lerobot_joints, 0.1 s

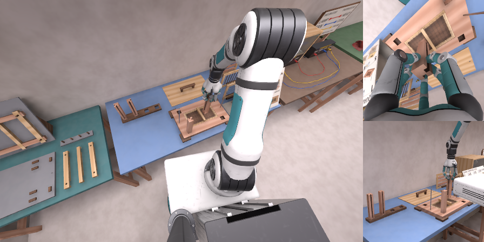R joints 13 26 113 0 41 -26, 531 -108 244, 0 0 -100, 97 22 0, 24, tips 0 -24 147, 18 -5 146, 9 15 145, -9 16 144, -19 -5 146. Torso joints 826. Base. Camera 7 173 937, 49 -10 -87, -19 -98 0
{"j1.pos": 13.1, "j2.pos": 25.8, "j3.pos": 113.3, "j4.pos": 0.4, "j5.pos": 41.1, "j6.pos": -26.3, "grip.pos": 15, "thumb_x.pos": 0.0, "thumb_y.pos": -23.7, "thumb_z.pos": 146.8, "index_x.pos": 18.4, "index_y.pos": -4.7, "index_z.pos": 145.6, "middle_x.pos": 8.6, "middle_y.pos": 15.3, "middle_z.pos": 145.1, "ring_x.pos": -8.6, "ring_y.pos": 15.9, "ring_z.pos": 144.2, "little_x.pos": -19.5, "little_y.pos": -5.4, "little_z.pos": 145.7, "t1.pos": 826.0, "forward.pos": 0.0, "left.pos": 0.0, "turn_left.pos": 0.0}

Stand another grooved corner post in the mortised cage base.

{"j1.pos": 19.2, "j2.pos": 26.3, "j3.pos": 113.7, "j4.pos": -0.2, "j5.pos": 40.2, "j6.pos": -32.1, "grip.pos": 6, "thumb_x.pos": 0.0, "thumb_y.pos": 3.0, "thumb_z.pos": 130.3, "index_x.pos": -12.6, "index_y.pos": -2.7, "index_z.pos": 125.6, "middle_x.pos": 11.1, "middle_y.pos": -9.4, "middle_z.pos": 133.8, "ring_x.pos": -11.6, "ring_y.pos": -8.0, "ring_z.pos": 133.2, "little_x.pos": 12.4, "little_y.pos": 3.8, "little_z.pos": 121.8, "t1.pos": 826.1, "forward.pos": 0.1, "left.pos": 0.0, "turn_left.pos": 0.0}
